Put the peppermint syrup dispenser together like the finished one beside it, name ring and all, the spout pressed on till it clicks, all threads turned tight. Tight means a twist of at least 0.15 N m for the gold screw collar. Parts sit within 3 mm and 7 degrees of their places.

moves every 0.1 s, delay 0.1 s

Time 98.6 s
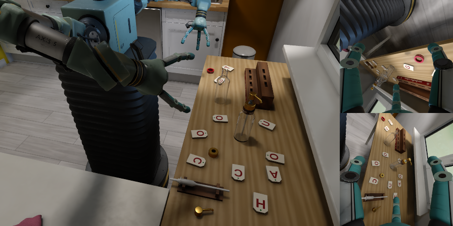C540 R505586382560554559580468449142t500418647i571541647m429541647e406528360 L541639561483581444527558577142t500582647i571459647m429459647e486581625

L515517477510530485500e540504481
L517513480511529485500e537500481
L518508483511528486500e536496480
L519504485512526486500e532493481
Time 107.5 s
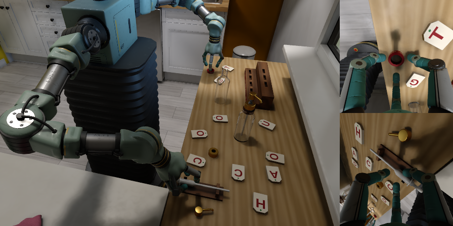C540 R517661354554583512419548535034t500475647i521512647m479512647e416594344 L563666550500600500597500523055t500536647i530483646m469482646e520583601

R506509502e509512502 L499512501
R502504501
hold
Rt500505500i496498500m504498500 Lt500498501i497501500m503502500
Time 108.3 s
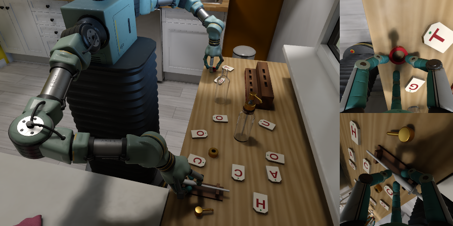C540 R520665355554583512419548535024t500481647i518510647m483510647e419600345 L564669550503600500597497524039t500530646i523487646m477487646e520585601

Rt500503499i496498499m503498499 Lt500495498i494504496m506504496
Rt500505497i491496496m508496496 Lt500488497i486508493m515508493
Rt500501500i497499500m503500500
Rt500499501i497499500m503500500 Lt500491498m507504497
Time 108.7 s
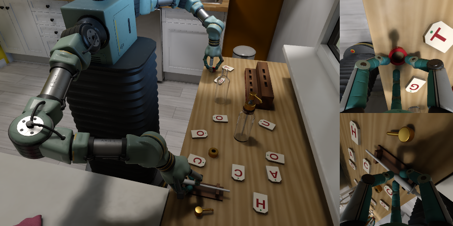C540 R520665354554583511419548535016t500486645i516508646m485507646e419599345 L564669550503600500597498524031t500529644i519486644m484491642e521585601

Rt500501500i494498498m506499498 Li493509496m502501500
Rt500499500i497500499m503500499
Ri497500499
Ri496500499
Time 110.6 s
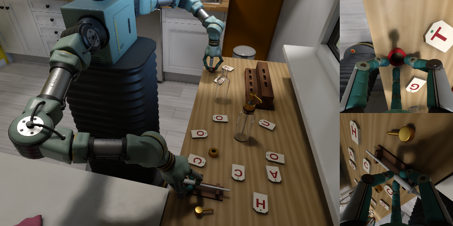C540 R520665355554583512419548535017t500485646i515508647m485508647e419600345 L564669550502600500597498523027t500527644i517484643m488493641e521585601

L501483505t500509502i513496503m482490505e500489501
Ri490498496m509499496 L504479507t500509502i514497503
Rm510499496 L504480509t500504501i508498501
Ri489498496 L504486509
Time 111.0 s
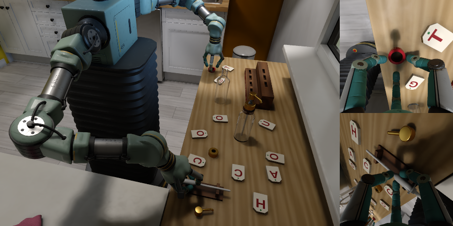C540 R520665355554583511419548535017t500485646i515508647m485508647e419599345 L564665551500600500597500523051t500535646i528482646m472483646e520582602

L502492507i501500500
Ri489498495m510499496
L500498501
Ri488498495m511499496
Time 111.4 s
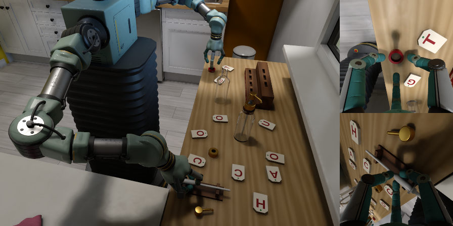C540 R520665355554583511419548535017t500485646i515508647m485508647e419599345 L565662553500600500597500523056t500536647i532482646m469482647e519581603

hold
Ri488498495
hold
Ri487498495m512499495
hold
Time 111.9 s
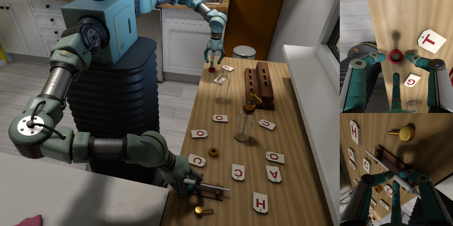C540 R520665355554583511419548535017t500485646i515508647m485508647e419599345 L565662553500600500597500523056t500536647i532482646m469482647e519581602

hold
Ri487498494 L499510501
Ri486498494m513499495 L498521501
L498527502
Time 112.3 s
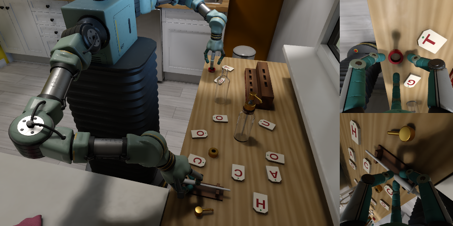C540 R520665355554583511419548535017t500485646i515508647m485508647e419599345 L565663553500600500597500523056t500536647i532482646m469482647e519581602

L498523501
L499514501
Rm514499494
Ri485498493
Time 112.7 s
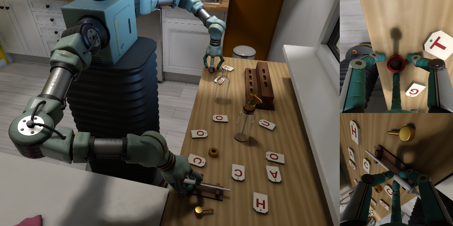C540 R520665355554583511419548535017t500485646i515508647m485508647e419599345 L565671553500600500597500523056t500536647i532482646m469482647e520585601

Lt500496500i497502500m503502500
Lt500488500i490506500m510506500
Rm515499494 Li490506500
Lt500497499i496502499m504502499
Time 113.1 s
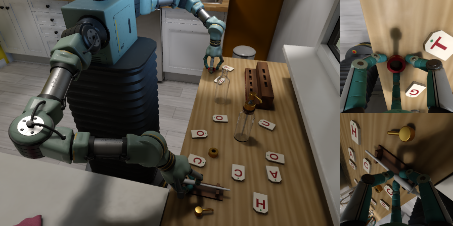C540 R520665355554583511419548535017t500485646i515508647m485508647e419599345 L565671553500600500597500523043t500529647i527485647m474485647e520585601

Ri484498493 Lt500494497i491505496m509505496
Lt500488495i484509493m516509493
Ri491499496m509499496 Lt500486495i483510492m517510492
Rt500503498i492497496m508497496 Li483509493
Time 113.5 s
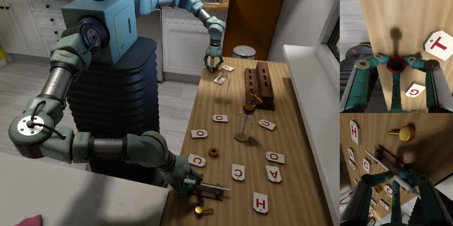C540 R520665355554583511419548535017t500485646i515508647m485508647e419599345 L565671553500600500597500523036t500526646i523487646m477487646e520585601

Rt500508496i487494493m513493493
Rt500512494i481490489m519490489
Rt500511495m520491489
Rt500509496i481491489
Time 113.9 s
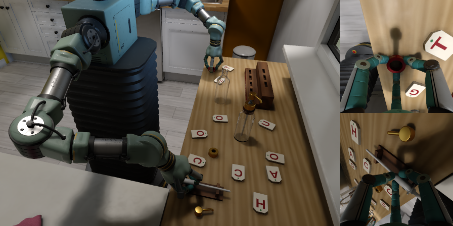C540 R520665355554583511419548535012t500489644i515506646m485505646e419599345 L565671553500600500597500523036t500526646i523487646m477487646e520585601

Rm519493489
Ri480492489
hold
hold
hold
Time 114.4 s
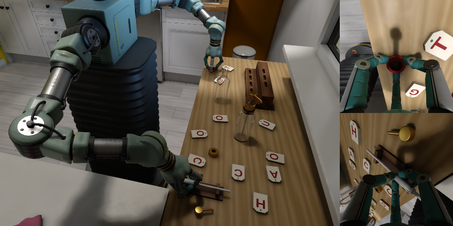C540 R520665355554583511419548535012t500489644i515506646m486505646e419599345 L565671553500600500597500523036t500526646i523487646m477487646e520585601

hold
R499499500i480493489m520494490
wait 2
L499484499500501498500
L499468495499502493500
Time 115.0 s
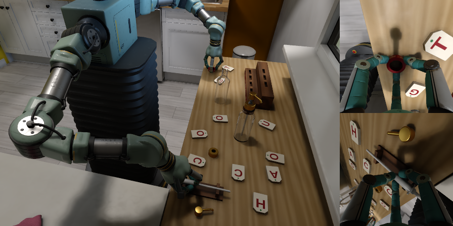C540 R520665355554583511419548535012t500489644i515506646m486506646e419599345 L565671553500600500597500523036t500526646i523487646m477487646e520585601

L497452482497504481500
L495447467495507470500
R498498500 L493446451495510466500
L494447441497511469500e510488492
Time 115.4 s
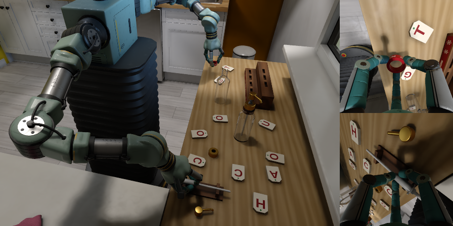C540 R520665355554583511419548535012t500489644i515506646m486506646e419599345 L565656546523597496596478518036t500526646i523487646m477487646e516581606

Ri479493489m521494489 L496451435500511480500e529483472
L499454432503511491500e542476454
L501458430505511503500e547470442
Rt500507496 L501460429507510512500
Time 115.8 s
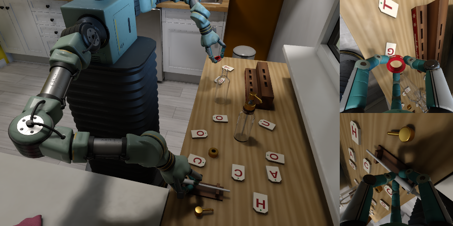C540 R520665355554583511419548535012t500490644i515506646m486506646e419599345 L564639524543590491590457506036t500526646i523487646m477487646e522576600

L501461428508509521500
L502463427508508526500
L502467426506507527500
Ri478493488m521494488 L502470428505506524500
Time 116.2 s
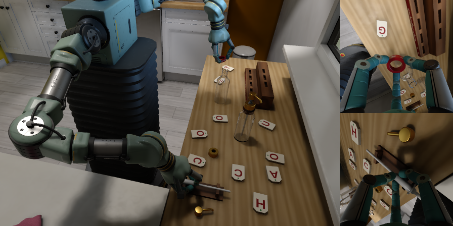C540 R520665354554583511419548535012t500490644i515506646m486506646e419599345 L564627499520598497598479493036t500526646i523487646m477487646e537564574

L501477439503504517500
L501483455501502510500
Ri479494489m521495489 L500491475
Rt500506497
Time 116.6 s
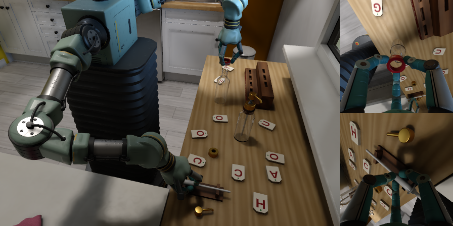C540 R520666354554583512419548535012t500490644i515507646m486506646e419599345 L564620479500600500599500488036t500526646i523487646m477487646e542558548

Li484510493m516511493
L500499502500500500500
hold
hold
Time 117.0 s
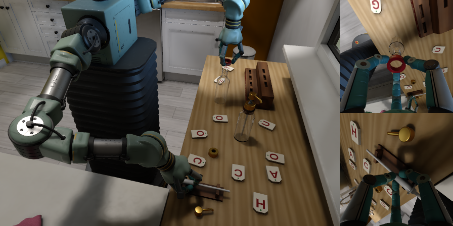C540 R520665355554583511419548535012t500490644i515507646m486506646e419599345 L564619478500600500599500488036t500526646i523487646m477487646e543558545

hold
hold
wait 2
Rt500505498
Ri478494489 L499499502
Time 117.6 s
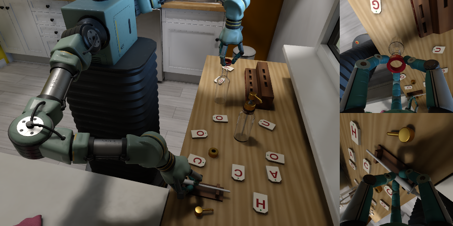C540 R520665354554583511419548535012t500490644i515507646m486506646e419599345 L564619477500600500599500488036t500526646i523487646m477488646e543558545

Rm522495488
Ri478494488
hold
hold
L500507502
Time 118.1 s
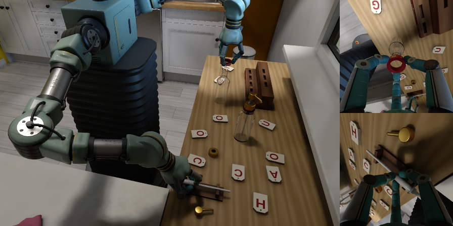C540 R520665354554583511419548535012t500490644i515507647m486506646e419599345 L564619478500600500599500488036t500526646i523487646m477488646e543558545

L500516502
Ri478495488 L500524502
R499496502t500503498i484494492m516495492 L500526502
R499485502t500501500i494499498m506499498 L500525502
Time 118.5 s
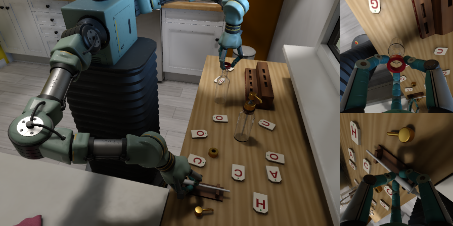C540 R520665354554583511419548535012t500490644i515507647m486506646e419599345 L565625478500600500599500488036t500526646i523487646m477488646e543560545

R500471504501500500500t500499500i499500500m501500500 L499523502
R504455513505502502500t500501500i499500500m501500500 L499520501
R509445526510505504500i499500499 L499517501
R514442539516508507500 L499511501
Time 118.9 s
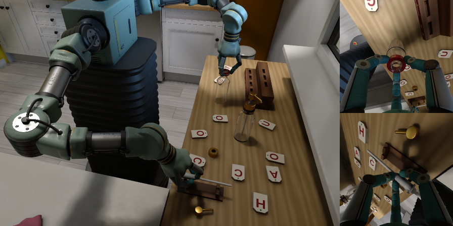C540 R520656357554583513419546537015t500489645i516507648m485507647e419596344 L565633478500600500599500488036t500526646i523487646m477488646e544566545

R517445548520510509500i498499499 Lt500490496i488507495m512508494
R519449554523512511500 L499500502499499500500t500497499i496502499m504503499
R520452557525513513500i497499499m502499498 L499499502t500501500i501500500m499500500
R521455560526514516500m503499498 Lt500502500i502499500m498499500
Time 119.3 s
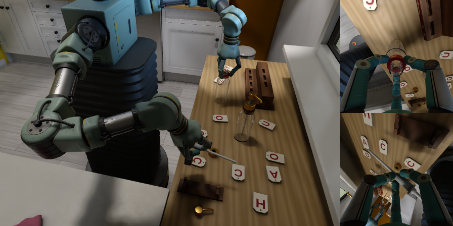C540 R527638373548584527421527556015t500489645i517508647m485507647e428598345 L565635478500600500599500488037t500527646i524487646m477487646e544568545

R521457561526514518500t500501499i496499499 L499497501500499500500t500503500i503499500m497498500
R522459562526514520500i496498499 L499489501t500504500i503498500m497498500
R522460562525514521500m504499499 L499479501t500506500i505497500m494496500
R522462563524514522500i496498498 L500469503500497498500t500506500i504497500
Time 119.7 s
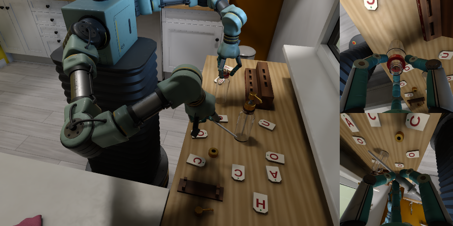C540 R534623393536581546431491571014t500489644i516507647m485507647e448602348 L565634478500600500599500489045t500531646i527485646m473485646e544568545

R522464565523513523500i495498498 L502462506499493496500t500496500i496501500m504502500
R523466566522513524500 L505459513497483492500t500489500i490505500m510505500
R524468567521512525500m505499498 L509458520495473487500
R524471567519511525500 L512462526493466485500t500490500i491505500m509505500
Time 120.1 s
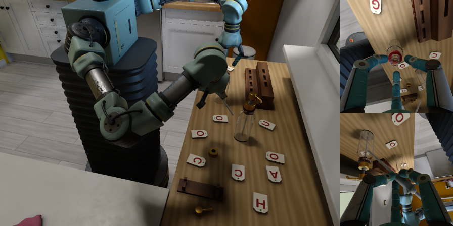C540 R542611415523574563450454573014t500489644i516507647m485507647e469603357 L566622480506600498600494501038t500527646i523486646m476486647e543561548

R524473568518510525500i494499498 L514466528491463484500t500497499i496502498m505503498
R524475569516509524500 L516470529489463484500t500499500i498501500m502501500
R524477570514508523500m505498498 L516471530487463484500t500498500i497502499m503502499
R524480570512506521500 L517471531485464484500t500493498i491505497m509505497
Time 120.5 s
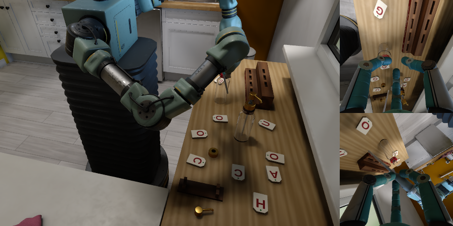C540 R551602439511565575476428565014t500489644i516507647m485507647e488603371 L572610489526596494587479544026t500521646i518490645m482490646e540556559

R524482570510505519500i494498497m506498498e542496558 L518471533484464484500t500501500i501500500m500500501
R523486570508504515500e537497559 L520469536482466485500t500496499i495503498m506503498
R522488567505503511500t500502499i493498497 L522468538482469486500t500502502i503498503m496498502
R518492556503502506500m507499497 L522469538484475489500t500497499i497502499m504502498
